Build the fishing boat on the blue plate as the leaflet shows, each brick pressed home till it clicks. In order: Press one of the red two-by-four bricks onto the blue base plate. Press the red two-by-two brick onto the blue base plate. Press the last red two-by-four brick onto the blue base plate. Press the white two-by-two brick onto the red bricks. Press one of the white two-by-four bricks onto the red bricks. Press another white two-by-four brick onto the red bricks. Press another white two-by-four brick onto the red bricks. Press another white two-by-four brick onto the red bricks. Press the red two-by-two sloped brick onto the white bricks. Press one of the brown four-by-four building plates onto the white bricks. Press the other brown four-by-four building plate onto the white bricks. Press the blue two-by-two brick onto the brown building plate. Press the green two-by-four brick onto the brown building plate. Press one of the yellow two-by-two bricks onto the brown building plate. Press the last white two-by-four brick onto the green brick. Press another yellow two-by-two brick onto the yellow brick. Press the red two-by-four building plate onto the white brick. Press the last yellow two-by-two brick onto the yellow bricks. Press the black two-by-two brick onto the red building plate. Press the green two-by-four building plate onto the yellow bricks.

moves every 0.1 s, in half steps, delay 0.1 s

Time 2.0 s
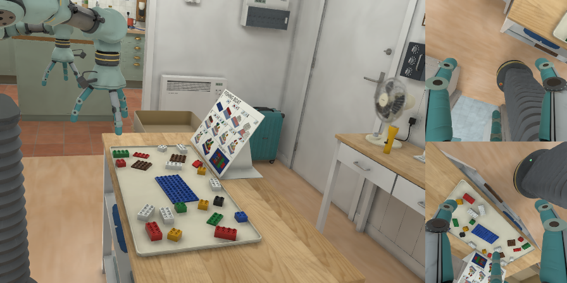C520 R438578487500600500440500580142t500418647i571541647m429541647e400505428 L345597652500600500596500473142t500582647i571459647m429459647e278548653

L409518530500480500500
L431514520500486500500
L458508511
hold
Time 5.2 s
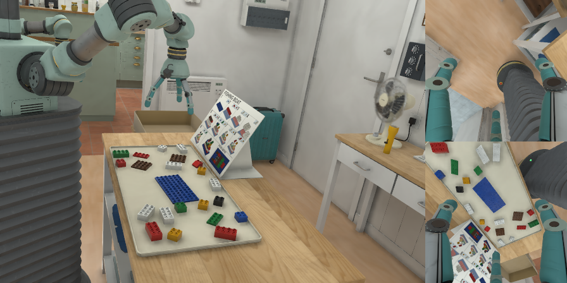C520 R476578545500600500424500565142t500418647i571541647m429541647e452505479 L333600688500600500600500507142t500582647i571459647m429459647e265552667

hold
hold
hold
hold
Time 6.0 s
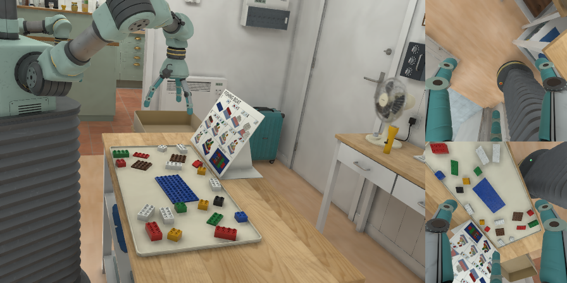C520 R476577545500600500424500565142t500418647i571541647m429541647e452505480 L332600688500600500600500507142t500582647i571459647m429459647e266552667

hold
hold
R501498494
R503500487499496498500
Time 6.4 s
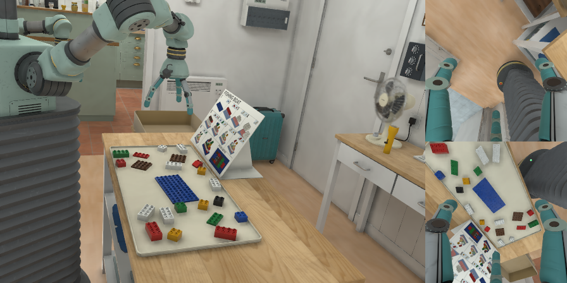C520 R476578545500600500424500565142t500418647i571541647m429541647e452505480 L333600688500600500600500507142t500582647i571459647m429459647e266552667

R507504477500490497500e495500491
R512510464499484496500e491500486
R518514452499480496500e487500477
R523518440496474495500e484502471
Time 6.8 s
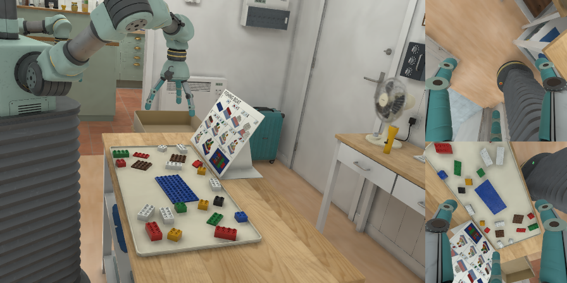C520 R477579541501600500421501561142t500418647i571541647m429541647e451505478 L332600688500600500600500507142t500582647i571459647m429459647e266552667

R524522429495470494500e479504465
R526528417495464494500e477506459
R522534410495460497500e473508455
R519538402495456497500e472512450
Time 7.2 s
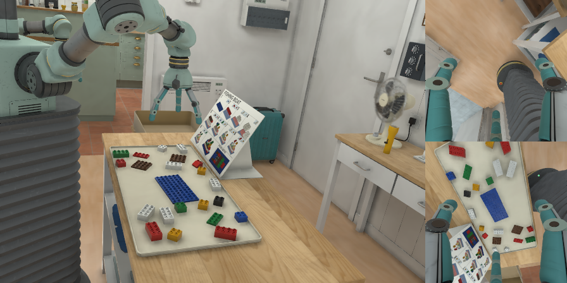C520 R482584528505600498410505543142t500418647i571541647m429541647e446506469 L332600688500600500600500507142t500582647i571459647m429459647e266552667

R512544400494452499500e471516449
R505550398494450499500e470520447
R499554400494448502500
R490558405495448504500
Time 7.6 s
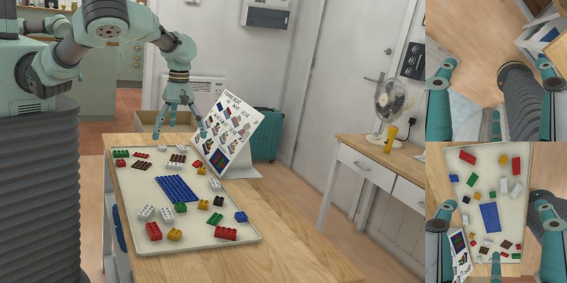C520 R484591513506600497402506520142t500418647i571541647m429541647e442508462 L332600688500600500600500507142t500582647i571459647m429459647e266552667

R485560412497448503500e472530450
R478560420498448504500e472532450
R473560429499450506500e478538454
R471558439501452507500e480534460
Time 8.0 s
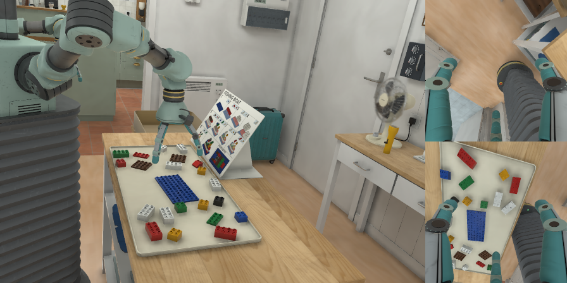C520 R481601499505600497401504490142t500418647i571541647m429541647e437513453 L333600688500600500600500507142t500582647i571459647m429459647e266552667

R470554450502458506500e482532465
R473548460502462506500e486530470
R475538469503468503500e488522479
R478530476503476503500e492520484
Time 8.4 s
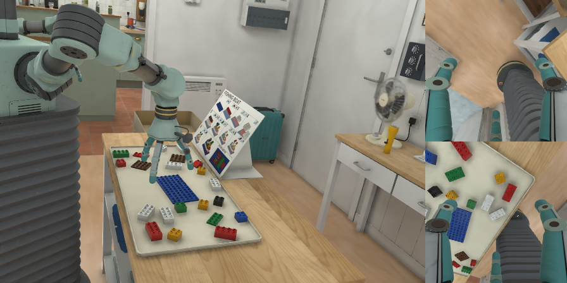C520 R477610491501600499406501466142t500418647i571541647m429541647e433518446 L333600688500600500600500507142t500582647i571459647m429459647e266552667

R485520484501482502500e494512489
R490510490
hold
hold
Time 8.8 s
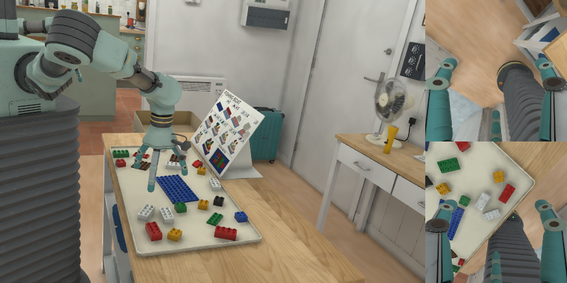C520 R474614488500600500410500456142t500418647i571541647m429541647e431521444 L333600688500600500600500507142t500582647i571459647m429459647e266552667

R499498498
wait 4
R497496497
hold
hold
hold
R494492487
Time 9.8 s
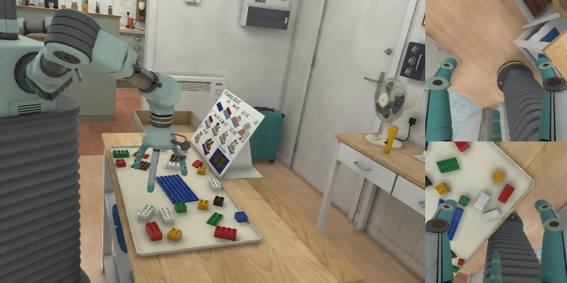C520 R474614488500600500410500457142t500418647i571541647m429541647e431521444 L333600688500600500600500507142t500582647i571459647m429459647e266552667

R492490471
R488502450
R485524437
R484556436
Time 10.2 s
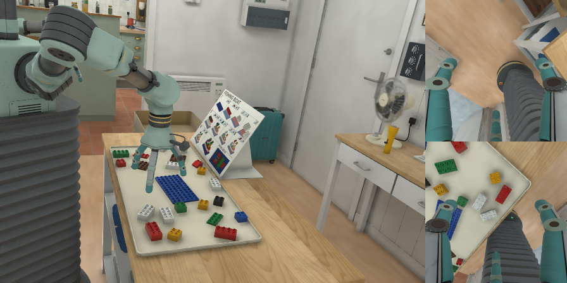C520 R473613484500600500410500456142t500418647i571541647m429541647e428519443 L333600688500600500600500507142t500582647i571459647m429459647e266552667

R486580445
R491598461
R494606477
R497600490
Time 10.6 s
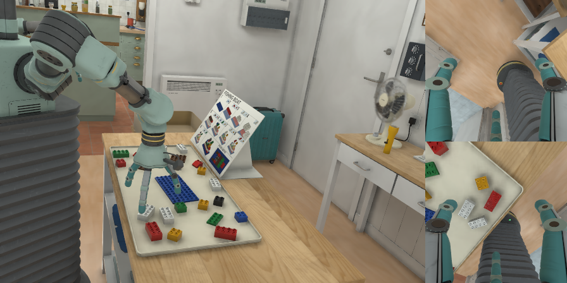C520 R471625475500600500410500457142t500418647i571541647m429541647e427523440 L332600688500600500600500507142t500582647i571459647m429459647e266552667

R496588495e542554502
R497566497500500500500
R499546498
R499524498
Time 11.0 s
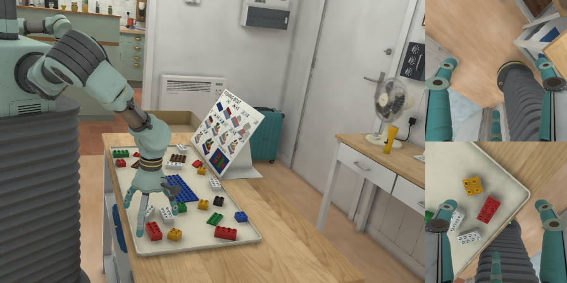C520 R471641474500600500410500457142t500418647i571541647m429541647e434532440 L333600688500600500600500507142t500582647i571459647m429459647e266552667

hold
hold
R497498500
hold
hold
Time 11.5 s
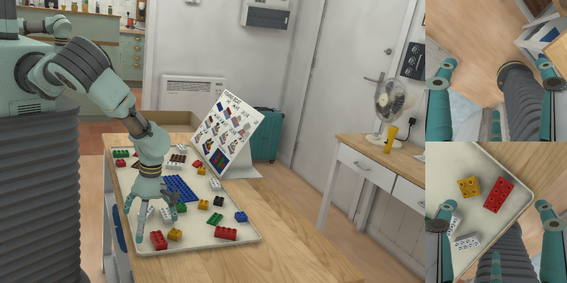C520 R471644474500600500410500457142t500418647i571541647m429541647e436534441 L333600688500600500600500507142t500582647i571459647m429459647e266552667

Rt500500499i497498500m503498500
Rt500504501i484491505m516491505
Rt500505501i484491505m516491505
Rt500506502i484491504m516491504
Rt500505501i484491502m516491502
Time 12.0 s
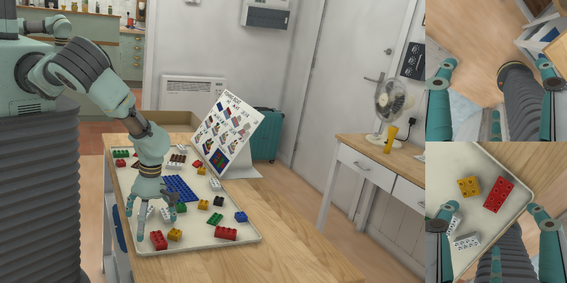C520 R471644474500600500410500457121t500423648i555532651m445532651e436534441 L333600688500600500600500507142t500582647i571459647m429459647e266552667

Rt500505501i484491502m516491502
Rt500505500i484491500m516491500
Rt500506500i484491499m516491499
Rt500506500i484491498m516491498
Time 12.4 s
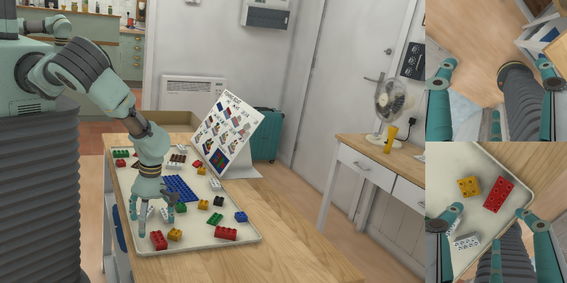C520 R471644474500600500410500457087t500430648i536521652m464521652e436534441 L333600688500600500600500507142t500582647i571459647m429459647e266552667

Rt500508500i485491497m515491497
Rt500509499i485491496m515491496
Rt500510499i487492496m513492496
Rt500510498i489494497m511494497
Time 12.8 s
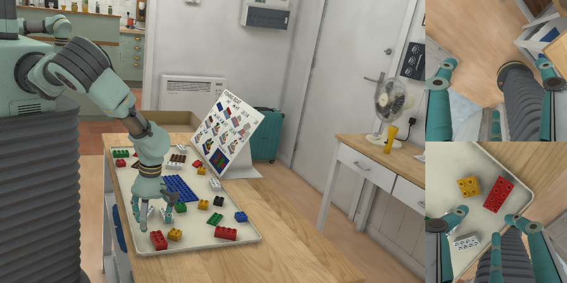C520 R471644474500600500410500457056t500439648i520512649m480512649e436534441 L333600688500600500600500507142t500582647i571459647m429459647e266552667

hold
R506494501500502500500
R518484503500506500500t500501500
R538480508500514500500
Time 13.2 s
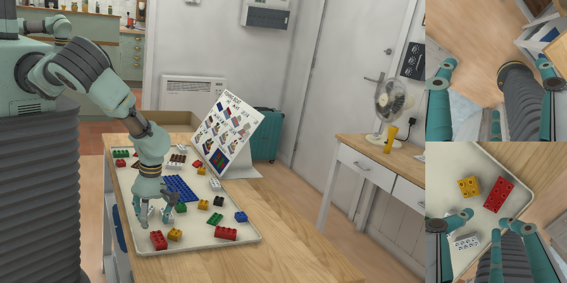C520 R471644474500600500410500457038t500448646i512507647m488507647e436534441 L333600688500600500600500507142t500582647i571459647m429459647e266552667

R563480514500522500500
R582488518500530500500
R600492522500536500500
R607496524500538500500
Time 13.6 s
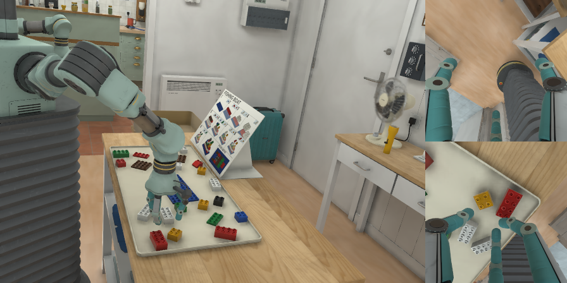C520 R484641476500600500404500472037t500448647i512507647m488507647e441537443 L333600688500600500600500507142t500582647i571459647m429459647e266552667

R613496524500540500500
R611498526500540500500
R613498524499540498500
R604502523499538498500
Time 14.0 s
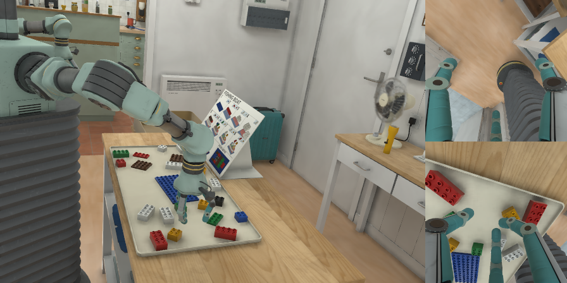C520 R501641480499600500400499491037t500448647i512507647m488507647e449544447 L333600688500600500600500507142t500582647i571459647m429459647e266552667

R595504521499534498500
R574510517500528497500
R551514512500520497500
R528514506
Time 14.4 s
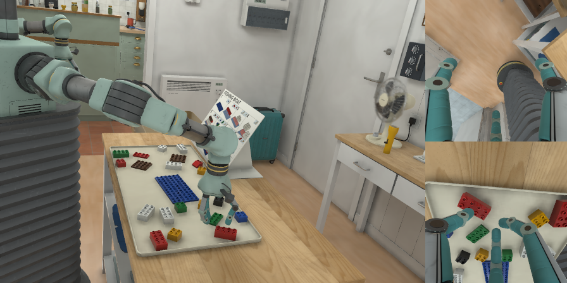C520 R517643484499600500401499512037t500448647i512507647m488507647e459557455 L333600688500600500600500507142t500582647i571459647m429459647e266552667

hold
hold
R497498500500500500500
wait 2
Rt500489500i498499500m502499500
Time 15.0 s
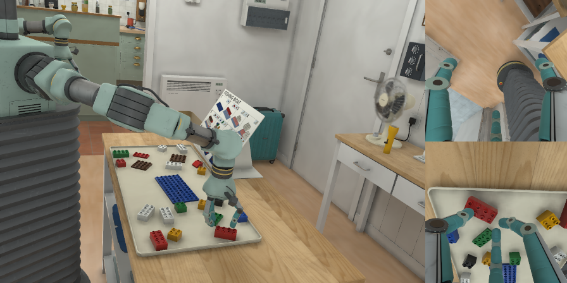C520 R519645484500600500401500514037t500448647i512507647m488507647e460559457 L333600688500600500600500507142t500582647i571459647m429459647e266552667

R499496498t500494501
Rt500495501
Rt500496502
Rt500495501
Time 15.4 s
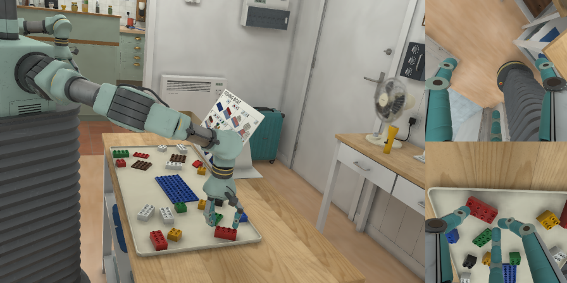C520 R519644484500600500401500514039t500440648i510506647m490506647e460559457 L333600688500600500600500507142t500582647i571459647m429459647e266552667

Rt500494501
Rt500493500
Rt500493500
Rt500493499
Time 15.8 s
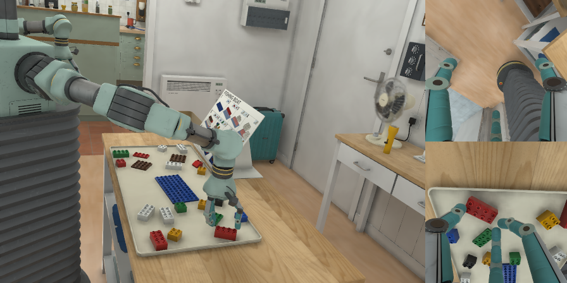C520 R519644484500600500401500514045t500432649i510506647m490506647e460559457 L333600688500600500600500507142t500582647i571459647m429459647e266552667

Rt500493499
Rt500493499
Rt500494499
Rt500494499
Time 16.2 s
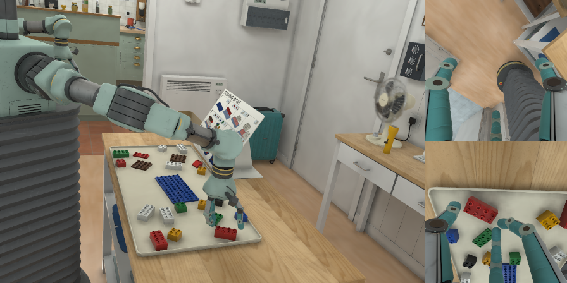C520 R519644484500600500401500514051t500423648i510506647m490506647e460559457 L333600688500600500600500507142t500582647i571459647m429459647e266552667

Rt500494499
R497506500t500495499
R496520501
R494532499
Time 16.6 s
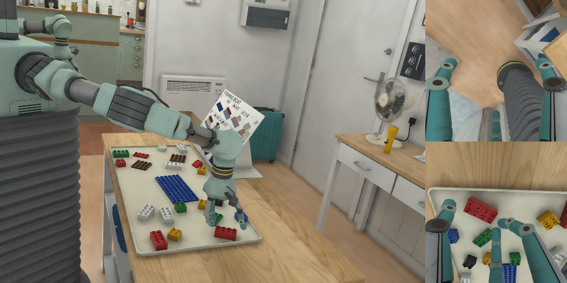C520 R519645484500600500401500514056t500416646i510506647m490506647e460559457 L333600688500600500600500507142t500582647i571459647m429459647e266552667

R496534501
R497524500
R497512500
hold
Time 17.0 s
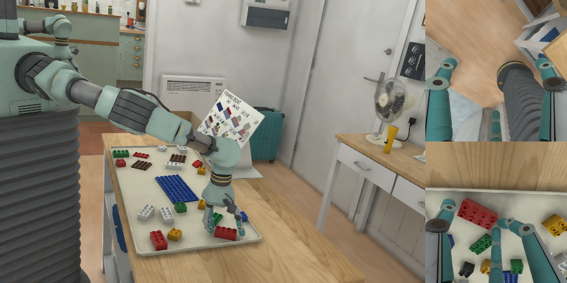C520 R519650484499600500401499514056t500415646i510506647m490506647e461561458 L333600688500600500600500507142t500582647i571459647m429459647e266552667

hold
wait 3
Rt500508501i496497500m504497500
hold
Rt500510500i496497500m504497500
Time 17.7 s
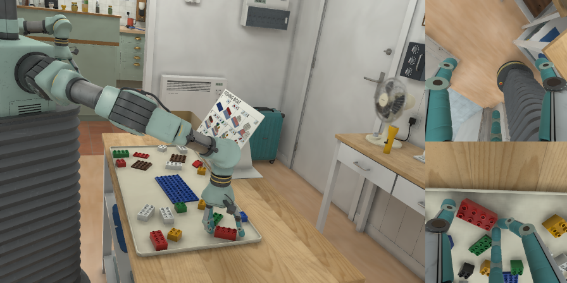C520 R519651484500600500401500514054t500417647i509506647m491506647e461561458 L333600688500600500600500507142t500582647i571459647m429459647e266552667

Rt500514500i496498500m504498500
Rt500515500
Rt500518501i488493492m512493492
Rt500526501i477485481m523485481
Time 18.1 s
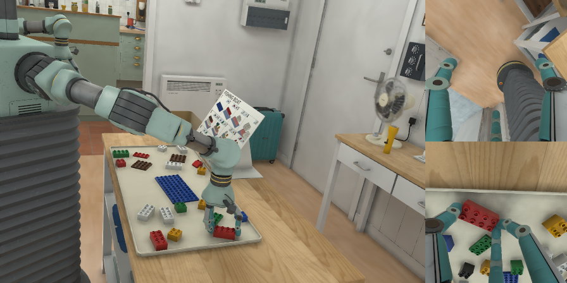C520 R519651484500600500401500514043t500429646i507505648m493505648e461561458 L333600688500600500600500507142t500582647i571459647m429459647e266552667

Rt500534499i469480470m531480470
Ri470480472m530480472
Ri472481474m528481474
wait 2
R497478503
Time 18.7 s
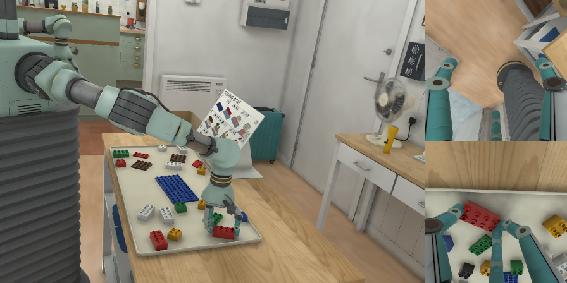C520 R519651484500600500401500514039t500432646i505505647m495505647e461561458 L333600688500600500600500507142t500582647i571459647m429459647e266552667

R492460509500504500500
R481444531500514500500
R468446552500526500500
R455458578502536499500
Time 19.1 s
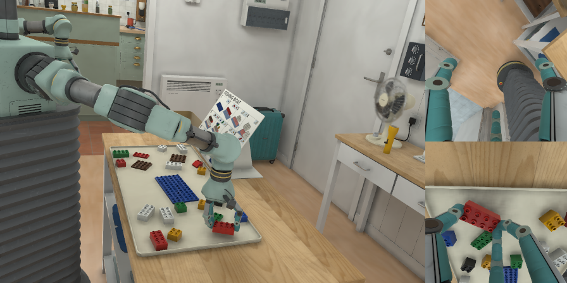C520 R518646486500600500401500516039t500432646i505505647m495505647e460559457 L333600688500600500600500507142t500582647i571459647m429459647e266552667

R448468589503542500500
R445478597501546502500 L497498500
R443484598501548502500
R443490598501548502500
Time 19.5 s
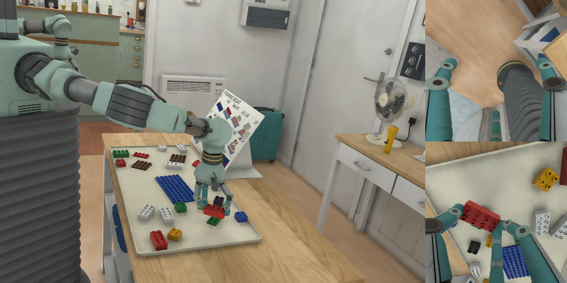C520 R510640499500600501407500537039t500432646i505505647m495505647e459558456 L333600688500600500600500507142t500582647i571459647m429459647e266552667

R443492598501548502500
R443496598503546503500
R446496598503546503500i471482474m529482474
R446500598503546503500
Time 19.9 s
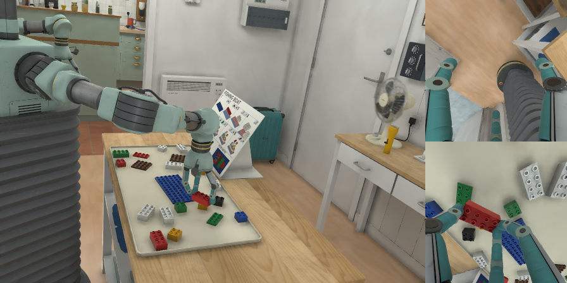C520 R501639516499600501421499561039t500432646i505505647m495505647e462562460 L333600688500600500600500507142t500582647i571459647m429459647e266552667

R445502597501546502500e529544548
R447506590501544502500t500533499i472481474m528481474
R454510579501540502500
R462516564501532502500
